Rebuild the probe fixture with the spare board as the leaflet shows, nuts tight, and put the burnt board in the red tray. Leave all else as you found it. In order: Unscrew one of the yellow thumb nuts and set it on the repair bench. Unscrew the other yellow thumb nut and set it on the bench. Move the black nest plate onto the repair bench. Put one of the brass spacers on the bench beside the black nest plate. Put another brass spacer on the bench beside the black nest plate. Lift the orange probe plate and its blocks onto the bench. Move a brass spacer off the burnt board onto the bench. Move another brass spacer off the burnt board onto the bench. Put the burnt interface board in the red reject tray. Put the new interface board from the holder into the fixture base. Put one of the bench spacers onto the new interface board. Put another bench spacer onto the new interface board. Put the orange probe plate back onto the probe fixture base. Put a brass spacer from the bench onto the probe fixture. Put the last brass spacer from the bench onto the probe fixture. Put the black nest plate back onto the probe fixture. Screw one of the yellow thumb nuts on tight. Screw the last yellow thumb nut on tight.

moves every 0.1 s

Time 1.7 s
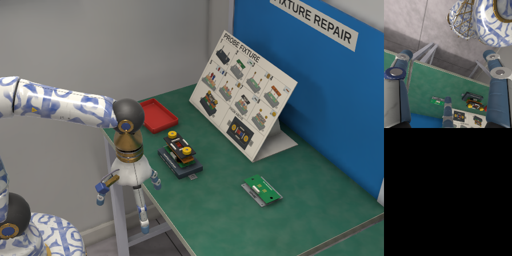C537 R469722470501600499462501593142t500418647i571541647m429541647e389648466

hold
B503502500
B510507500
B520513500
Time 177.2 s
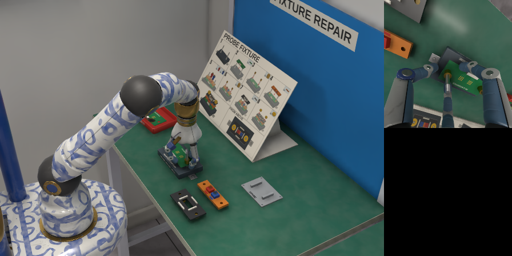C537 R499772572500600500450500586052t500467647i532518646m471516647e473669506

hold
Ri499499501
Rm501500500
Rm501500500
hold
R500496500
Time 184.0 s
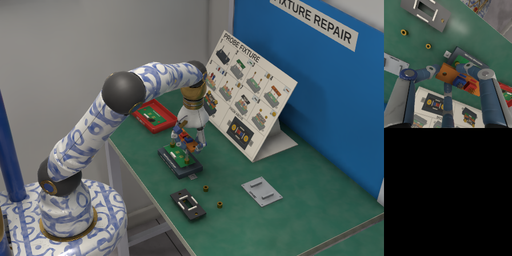C537 R502752567500600499449501586037t500475646i523513646m476514646e464663499

R483499529
R489507518t500508497i488495495
R494514510
R497515504
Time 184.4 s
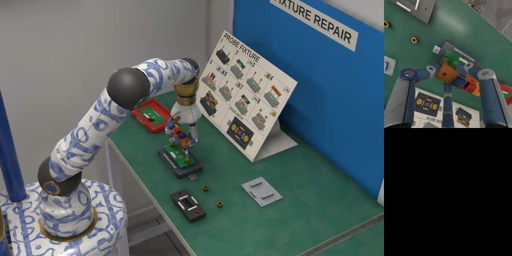C537 R498756574500600499449500586037t500475646i523514646m476513646e466664505

R499512501e507505499
R500507500
hold
hold
hold
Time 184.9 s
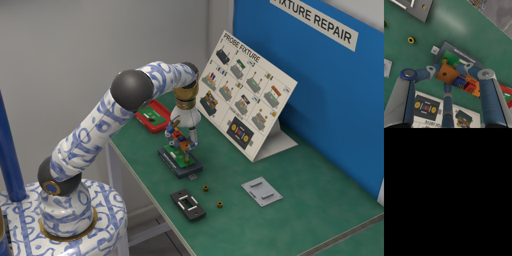C537 R498758574500600500449500586037t500475646i523514646m476513646e468665505

Ri488494496m513494495
hold
hold
R500500499501500500500
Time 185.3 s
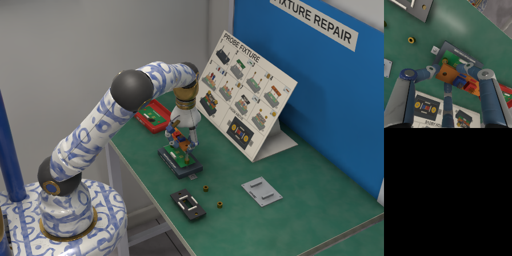C537 R498758574500600500449500586037t500475646i523514646m476514646e468665505

R500500498501499500500
R500501499501499500500
hold
R501501499
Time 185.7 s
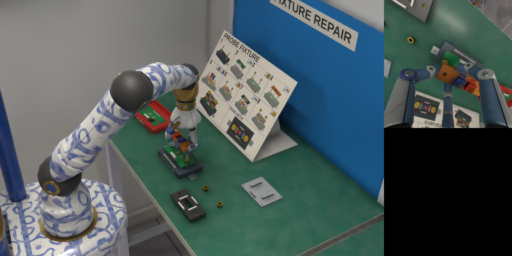C537 R498759574500600501448499585037t500475646i523514646m476514646e468665504

R501501499
R500501500
R500501501
R500500501
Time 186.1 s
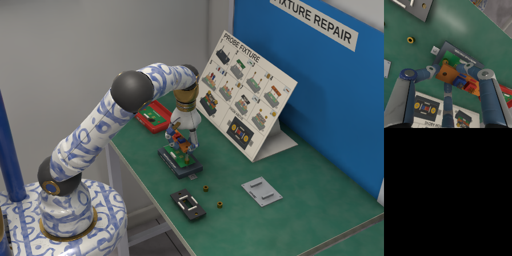C537 R498760574500600501448499585037t500475646i523514646m476514646e468666504

R499500500
hold
R499500499
R500500499
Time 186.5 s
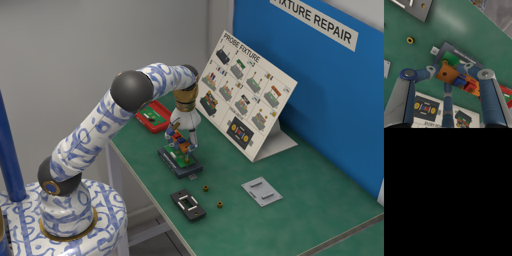C537 R498760573500600501448499586037t500475646i523514646m476514646e468665504

R501500499
R501500500
R501500501
R500500501
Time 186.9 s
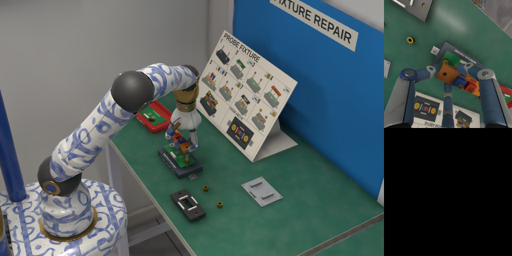C537 R498760574500600501448499586037t500475646i523514646m476514646e468666504

R499500500t500507498i487494495m514495495
hold
R499501499
R500502499
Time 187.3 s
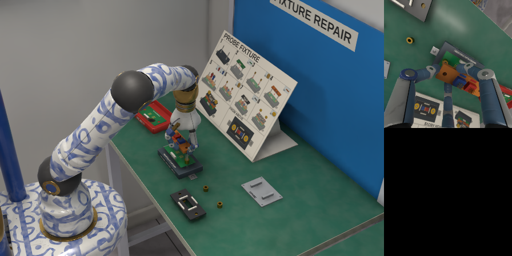C537 R498760573500600501448499586037t500475646i523514646m476514646e468666504

R500503500
R500504500
R500504500
R500504500
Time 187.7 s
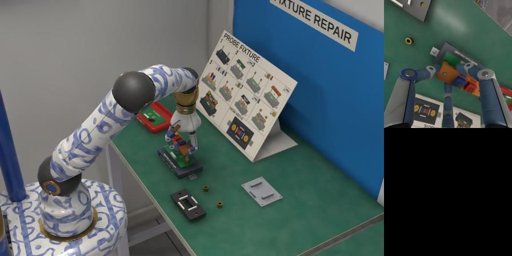C537 R498762573500600501448499586037t500475646i523514646m476514646e469666505

R500503500
hold
hold
hold
R500500500
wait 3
R499500500
R499501500
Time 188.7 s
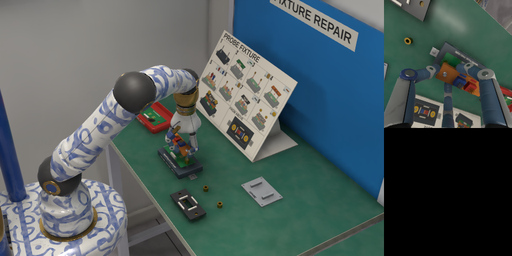C537 R498763573500600501448499586037t500475646i523514646m476514646e469666505

R500502500
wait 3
R500500500
hold
hold
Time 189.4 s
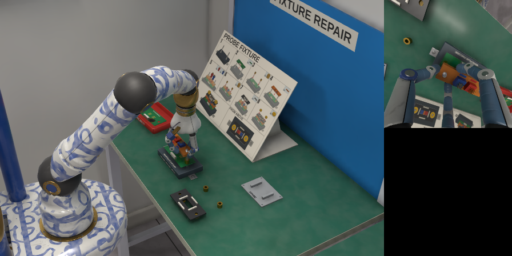C537 R498764574500600501448499586037t500475646i523514646m476514646e470667505

R499500500
R499501500
hold
R500500499
R501500499
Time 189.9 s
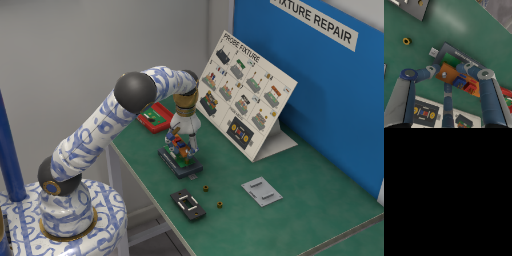C537 R498764573500600501448499586037t500475646i523514646m476514646e470667505

hold
R500500501
hold
R499500500
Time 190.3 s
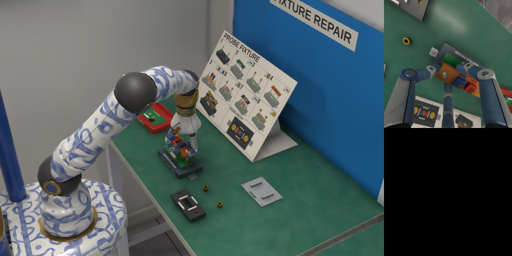C537 R498764574500600501448499586037t500475646i523514646m476514646e470667505

R499501500
R500501500
hold
hold
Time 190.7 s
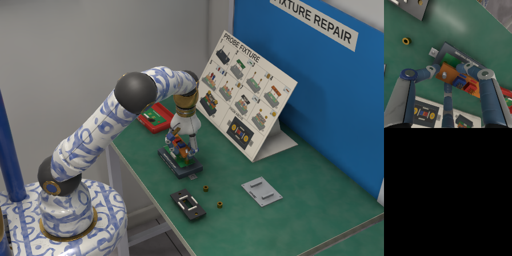C537 R498764574500600501448499586037t500475646i523514646m476514646e470667505

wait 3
R500499500499501500500
R500497500498501499500
hold
R500500499
